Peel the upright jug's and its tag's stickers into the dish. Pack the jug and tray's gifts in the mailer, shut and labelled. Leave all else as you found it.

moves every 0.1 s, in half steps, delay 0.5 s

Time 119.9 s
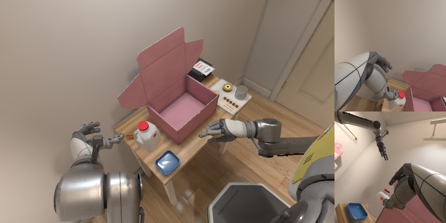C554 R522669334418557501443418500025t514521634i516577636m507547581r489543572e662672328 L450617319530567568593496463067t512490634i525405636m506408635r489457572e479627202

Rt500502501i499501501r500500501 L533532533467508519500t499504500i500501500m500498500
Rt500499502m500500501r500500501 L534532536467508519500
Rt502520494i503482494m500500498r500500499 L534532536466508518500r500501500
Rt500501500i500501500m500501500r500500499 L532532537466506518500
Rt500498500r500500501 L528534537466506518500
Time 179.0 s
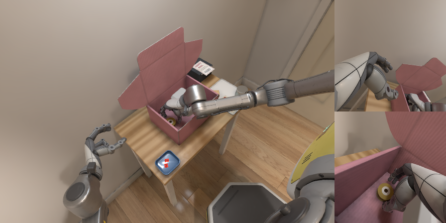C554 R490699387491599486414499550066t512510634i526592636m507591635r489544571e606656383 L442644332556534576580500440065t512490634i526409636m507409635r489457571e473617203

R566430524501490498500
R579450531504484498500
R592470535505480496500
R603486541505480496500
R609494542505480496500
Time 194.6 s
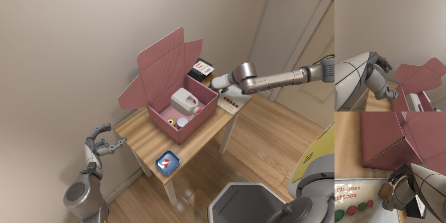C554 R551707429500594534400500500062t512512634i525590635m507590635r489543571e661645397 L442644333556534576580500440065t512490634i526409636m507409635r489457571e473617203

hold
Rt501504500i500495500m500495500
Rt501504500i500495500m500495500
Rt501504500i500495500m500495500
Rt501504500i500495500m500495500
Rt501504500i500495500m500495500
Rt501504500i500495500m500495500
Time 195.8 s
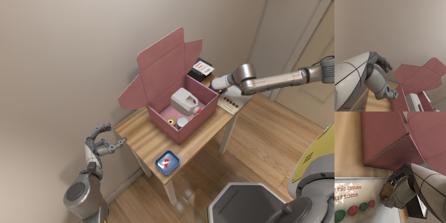C554 R551708429500594534400500500042t514520634i526579636m507579635r489543571e661645397 L442644333556534576580500440065t512490634i526409636m507409635r489457571e473617203

Rt501517497i499490499m500491498r500500497
Rt501517497r500500497
Rt501517497r500500497
R503496500t501518496i499491498r500501497
R503484500t501518496r500501497
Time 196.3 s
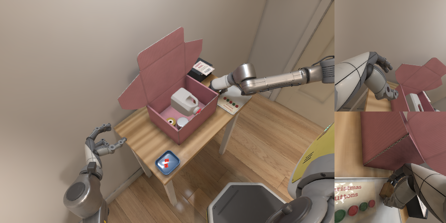C554 R551708429500594534400500500040t514522634i526578635m507579635r489543568e661645397 L442644333556534576580500440065t512490634i526409636m507409635r489457571e473617203

R502468501t501518496r500501497
R500436500t501518496
R500406500t501518496r500501498
R503390500t501518496
R501390498t501518496r500502499
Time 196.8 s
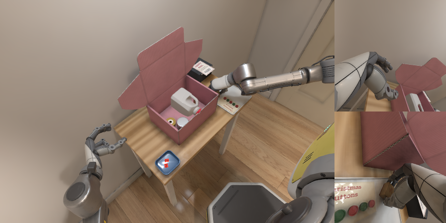C554 R551707429500594534400500500040t514522634i526578636m507578635r489544563e661645397 L442644333556534576580500440065t512490634i526409636m507409635r489457571e473617203

R492398494t501518496
R481410489t501518496
R463430479500490500500t501518496
R447448471500480500500t501518496
R429470462500472500500t501518496
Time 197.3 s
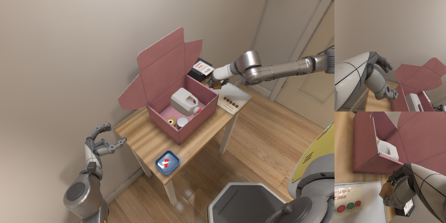C554 R551685429500594534400499500040t514522634i526578636m507578635r489546560e664635405 L442644333556534576580500440065t512490634i526409636m507409635r489457571e473617203

R416486456498470499500t501518496
R410494451500468500500t501518496
R406496449500468500500t501518496
R407498447499468502500t501518496
R407498447499468502500t501518496
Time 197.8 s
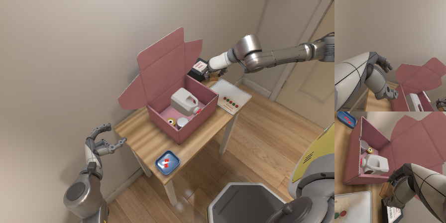C554 R540669423496594534401500488040t514522634i526578636m507578635r489547560e654629413 L442644333556534576580500440065t512490634i526409636m507409635r489457571e473617203

R407498447499468502500t501517496
R406498449499468502500t501517496
R407498452499468502500t501518496
R411502453500468500500t501518496
R421514459500470500500t501518496
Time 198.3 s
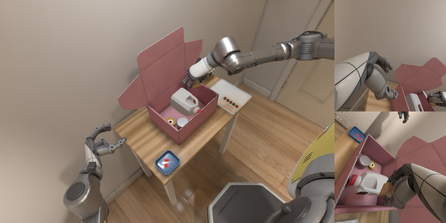C554 R515668410487594532408501461040t514522634i526578636m507578635r489547560e630628416 L442644333556534576580500440065t512490634i526409636m507409635r489457571e473617203

R434532469500474503500t501518496
R451554483500484503500t501518496
R466572493499494502500t501518496
R479590502t501518496m499492497
R490600508t501518496
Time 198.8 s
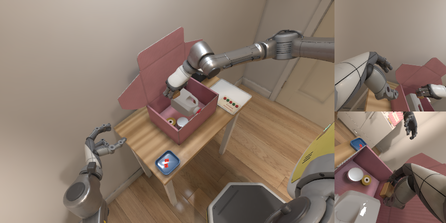C554 R491670398480594527422501437040t514522634i526578635m507578635r489547560e606623414 L442644332556534576580500440065t512490634i526409636m507409635r489457571e473617203

R495608511t501517496
R496602512t501518497
R500572507t501518497
R503542502t501518497m500492498
R506524502t501518496
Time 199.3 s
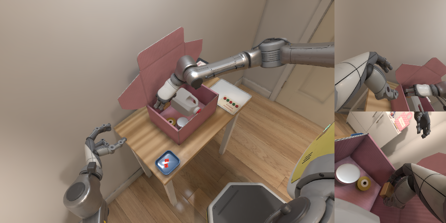C554 R481689396477594525427500431040t514522634i526578635m507578635r489547560e596629406 L442644333556534576580500440065t512490634i526409636m507409635r489457571e473617202

R504520501t501518496
R504512501t501518496
Rt501518496
Rt501518496
Rt501518496
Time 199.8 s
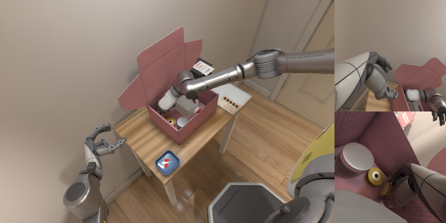C554 R480706397477594525427500431040t514522634i526578635m507578635r489547560e592635400 L442644332556534576580500440065t512490634i526409636m507409635r489457571e473617202

Rt501518496
Rt501517496
Rt501517496
R504498501t501518496
Rt501518497
Rt501517497
Rt501517497
Rt501518496
Rt500509499i500496499m500496499
Rt500500501i500499500m500499500
Rt500499500i500501500m500501500
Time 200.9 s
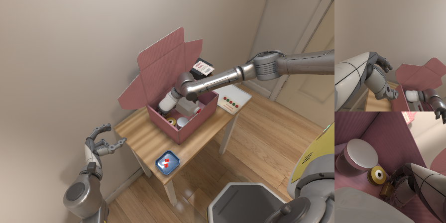C554 R480708397477594525427500432040t514522634i526578635m507578635r489547560e592636399 L442644332556534576580500440065t512490634i526409636m507409635r489457571e473617203

hold
Rt500500499i500501500m500501500
Rt500499500i500501500m500501500
Rt499495500i500506500m500505500
Rt499494500i500507500m500507500r500498505
Rt499497500m500505500r500497507
Ri500502500r500498508
Rr500499506
hold
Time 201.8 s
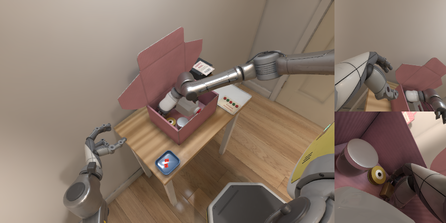C554 R480708398477594525427500432046t513518634i526581636m507581635r489547560e592636399 L442644333556534576580500440065t512490634i526409636m507409635r489457571e473617203

Rr500499502
Rr500500501
Rr500500501
hold
R505474496
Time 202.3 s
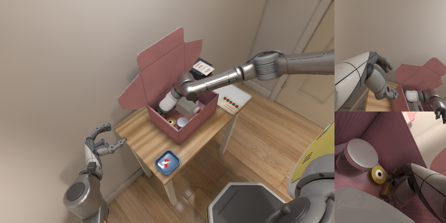C554 R480708397477594525427500431055t513515634i526586636m507586635r489543570e592636399 L442644332556534576580500440065t512490634i526409636m507409635r489457571e473617203

R510432492
R511400491
R512388489
R517394490
R523400492
R535414495
R552430502495500497500
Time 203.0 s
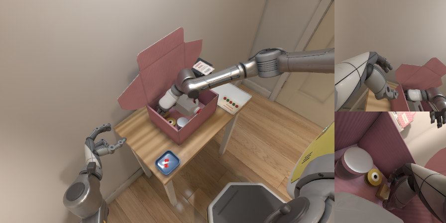C554 R481697396477594525427500432055t513515634i526586636m507586635r489544571e596633404 L442644333556534575580500440065t512490634i526409636m507409635r489457571e473617203

R571454510493500493500
R588474517491500491500
R600488521490500490500
R608494524490502490500
R609498525490502490500
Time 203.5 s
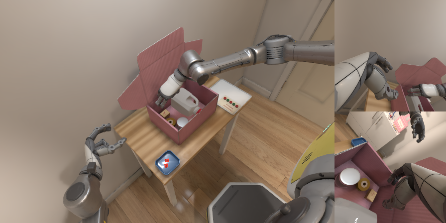C554 R488673395477594525427500432055t513515634i526586636m507586635r489544571e603625412 L442644332556534576580500440065t512490634i526409636m507409635r489457571e473617203

R610500524490500490500
R610502524488500489500
R610500524488502489500
R612500525490502490500
R612500525490502490500
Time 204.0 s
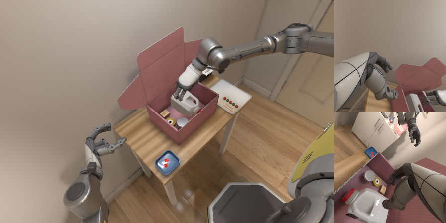C554 R512670400484597518426500432055t513515634i526586636m507586635r489544571e624620420 L442644333556534576580500440065t512490634i526409636m507409635r489457571e473617203

R612502525488500489500
R611500526488500489500
R605504525490502490500
R597514522490502490500
R577536515491500491500
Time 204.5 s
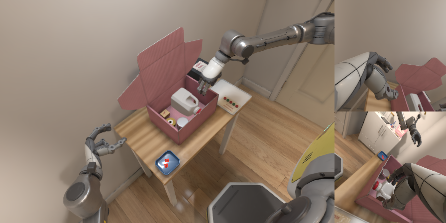C554 R540670406491599510426500433055t513515634i526586636m507586635r489544571e649612422 L442644333556534576580500440065t512490634i526409636m507409635r489457571e473617203

R551560511e521506490
R528584505
R510598502
R504582498
R502544497
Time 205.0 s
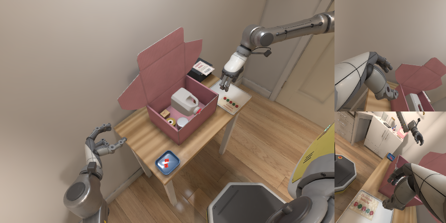C554 R565673411498600501425500434055t513515634i526586636m507586635r489544571e667604419 L442644333556534576580500440065t512490634i526409636m507409635r489457571e473617203

hold
hold
hold
hold
hold
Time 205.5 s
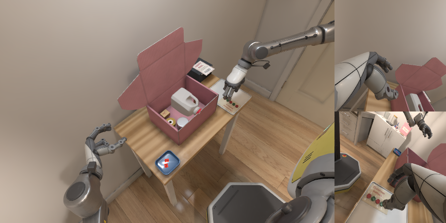C554 R569693412500600500425500433055t513515634i526586636m507586635r489544571e667613417 L442644333556534575580500440065t512490634i526409636m507409635r489457571e473617203

R500498500
R500498500
hold
hold
R504520501t500497500i500503500m500504500
R505540503t499494500i500507500m500507500
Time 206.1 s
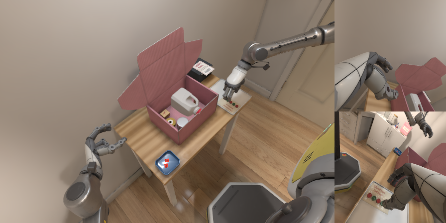C554 R569692412500600500425500433055t513515634i526586636m507586635r489544571e667613417 L442644333556534575580500440065t512490634i526409636m507409635r489457571e473617203

R505550503498502499500t498491500i500510500m500510500
R505546503t498489500i500511500m500511500
R504538501t498489500i500511500m500511500
R503530500t498490499i500509500m500509500
R501524498
R503522500
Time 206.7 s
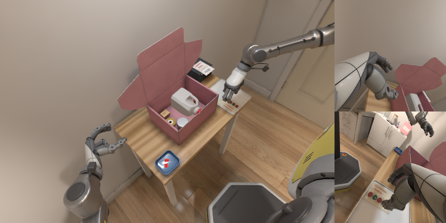C554 R569698412500600500425500433063t512512634i526591636m507591635r489544571e665616416 L442644333556534576580500440065t512490634i526409636m507409635r489457571e473617203

R505514503t500499500
R510504507
R515500510
R520498514
R519500515
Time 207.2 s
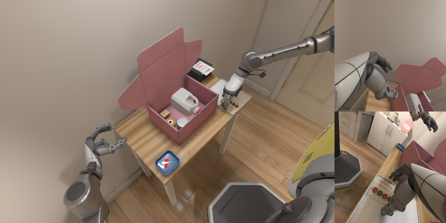C554 R569707413500600499425500434091t510497634i526605636m507604635r489544571e664621414 L442644333556534576580500440065t512490634i526409636m507409635r489457571e473617203

R517500514
R511500508
hold
R497502493
R491504489
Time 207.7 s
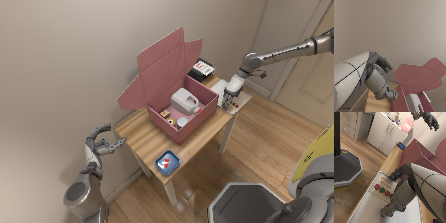C554 R572708415500600500425500434092t510497634i526605636m507605635r489544571e665620414 L442644333556534576580500440065t512490634i526409636m507409635r489457571e473617203

R492506490
R496506495
hold
hold
hold
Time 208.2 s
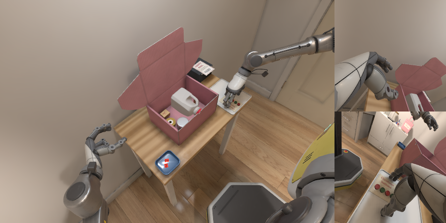C554 R573709416500600499425500434092t510497634i526605636m507605635r489544571e665621414 L442644333556534576580500440065t512490634i526409636m507409635r489457571e473617203

Rt501504500i500497500m500497500
Rt501505500i500496500m500495500
Rt501505500i500496500
Rt501505500i500496500m500495500
Rt501505500i500496500m500495500
Rt501505500i500496500m500495500
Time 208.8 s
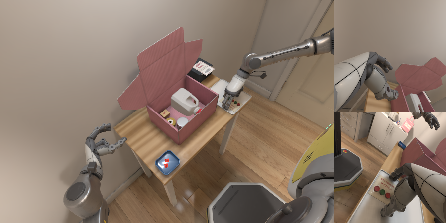C554 R572710415500600500425500434091t510498634i526604636m507605635r489544571e665621413 L442644333556534575580500440065t512490634i526409636m507409635r489457571e473617203

Rt501505500i500496500m500495500
Rt501505500i500496500m500495500
Rt500500501i500496500m499500500
Rt500502500i500501500m500499500
Rt500507500i500499500m500498500r500500499
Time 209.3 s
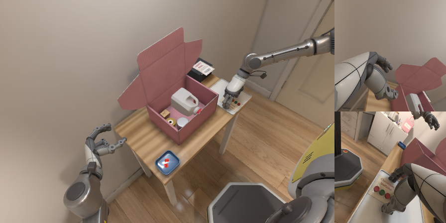C554 R572710415500600500425500434075t511506634i526598636m507596635r489544571e665621413 L442644333556534575580500440065t512490634i526409636m507409635r489457571e473617203

Rt501513499i500497500m500495499r500500497
Rt501513500i499495500m500494499
Rt500511500m500493499r500500497
Rt500512500i499493500m500492499r500500497
Rt500512499r500500497
Rt500512499i500494500r500500497
Rt500512499r500501497
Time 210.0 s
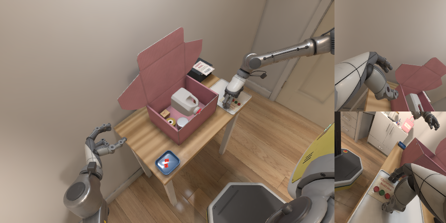C554 R572710415500600500425500434071t512509634i526596636m507595635r489544569e665621413 L442644333556534575580500440065t512490634i526409636m507409635r489457571e473617203

Rt500512500r500501497
R503492500t500512500r500501497
R503478500t500512500
R496452499t500512499r500501498
R487422498t500512499e498458520
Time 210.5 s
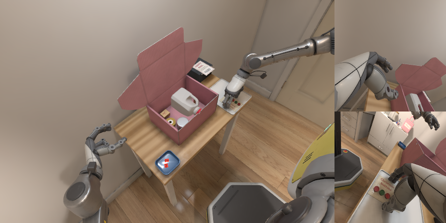C554 R572710415500600500425500434070t512509634i526595635m507595635r489544565e665621413 L442644333556534575580500440065t512490634i526409636m507409635r489457571e473617203

R478402497t500512499r499502499
R475392497501498498500t500512500
R471394497t500512500
R468398497t500512500
R460412494t500513500
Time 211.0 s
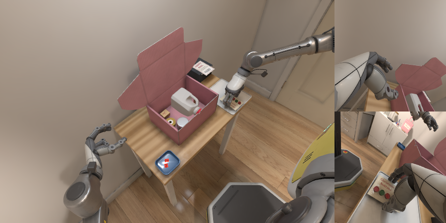C554 R571703415500600500425500434070t512509634i526595635m507594635r489545561e666616415 L442644333556534575580500440065t512490634i526409636m507409635r489457571e473617203

R447426492t500513499
R431448491t500512499
R415468489499498502500t500512499
R402484487t500512500
R395494485500496500500t500512500
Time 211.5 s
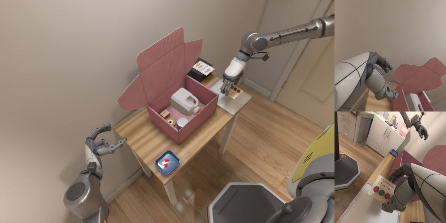C554 R564677415501600501425501433070t512509634i526594635m507594635r488547560e663605421 L442644333556534576580500440065t512490634i526409636m507409635r489457571e473617203

R393496486t500512500
R394498484t500513499e391514499
R397508487500498503500t500513499m499494500
R405524492t500512499
R415544496t500512500
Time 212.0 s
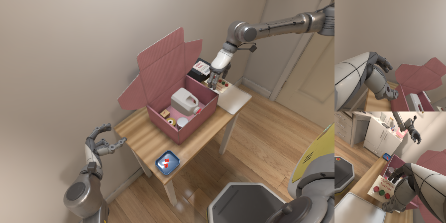C554 R543668412501600500426500433070t512508634i526594635m507594635r488547560e643608424 L442644333556534575580500440065t512490634i526409636m507409635r489457571e473617203

R426564502t500512499
R449564503t500512499
R476544503503500502500t500512499
R496528502t500512499
R504522501t500512500
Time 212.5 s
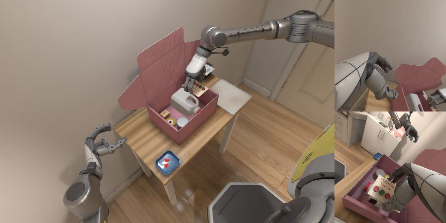C554 R516671409501600499428500431070t512509634i526595635m506595635r488547560e616613421 L442644332556534576580500440065t512490634i526409636m507409635r489457571e473617203

R504516501t500512500
R504508501t500512500
R503502500t500512499
Rt500512499
Rt499512499
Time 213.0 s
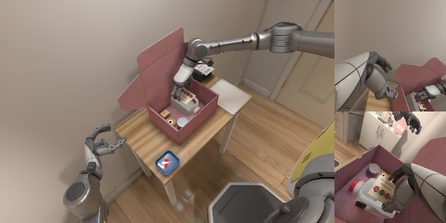C554 R506683410500600500428501431070t512509633i526595635m506595635r488547560e607619417 L442644333556534576580500440065t512490634i526409636m507409635r489457571e473617202

Rt499512499
Rt499512499
R504498501t499512499
Rt499512500
Rt499512500m500493499
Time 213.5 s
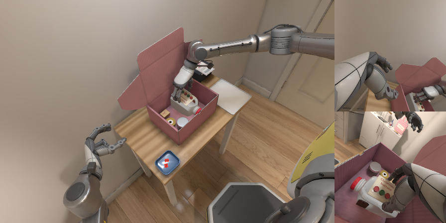C554 R506685410500600501428501431070t512509634i526595635m506595635r488547560e608620417 L442644332556534576580500440065t512490634i526409636m507409635r489457571e473617202

Rt499512500
Rt499512499
Rt499513499
Rt499513499 Lt500502500i500497500m500499500r500500501
Rt499512500 Lt499508501i500490501m500493501r500502514
Rt499512500 Lt497515500i499484500m500486500r498488542
Rt499512500 Lt497518499i499484499m500482500r497458558
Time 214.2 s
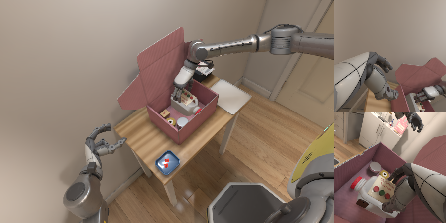C554 R506685410500600501428500431070t512508634i526594635m507594635r488547560e608620417 L442644333556534576580500440065t512490634i526409636m507409635r489457571e473617202

Rt499513499 Li499489498m499485499r498432544
Rt499513499 Lr500448520
Rt499513499 Lr502467501
Rt499512499 Lm500499500r502487498
Rt499509500i500496500m500495500 Lt500497501i500505501m500502500r501500499
Rt500503500i500499500m500498500 Lt501493501i500508501m500506500r500508500
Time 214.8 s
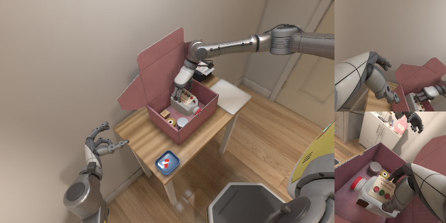C554 R506685410500600501428501431070t512508634i526594635m507594635r488547560e608620417 L442644333556534576580500440098t509507634i525391636m507393636r487435624e473617202

Rt500499500i500501500m500501500 Lt502490500i500511500m500509500r500512500
Lt502489500i500511500m500511500r500511500
Ri500501500m500501500 Lt501491500i500510500m500511500r500511500
Rt500499500i500501500m500501500 Lt501491500i500510500m500511500r500511500
Rt500498500i500503500m500503500 Lt502490500i500511500m500511500r500511500
